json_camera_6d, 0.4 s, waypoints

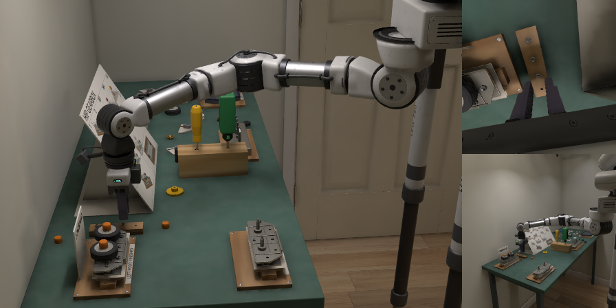R -248 133 1487, 1 91 41, -6 -41 91, 20. Base. Camera 781, -1 -91 -41
{"arm": {"position": [-0.248, 0.133, 1.487], "rotation": [-0.998, 0.038, -0.054, -0.065, -0.405, 0.912], "gripper": 0.020}, "base": [0.000, 0.000, 0.000]}

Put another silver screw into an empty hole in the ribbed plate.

{"arm": {"position": [-0.252, 0.155, 1.495], "rotation": [-0.998, 0.037, -0.055, -0.065, -0.405, 0.912], "gripper": 0.020}, "base": [-0.001, 0.001, 0.000]}
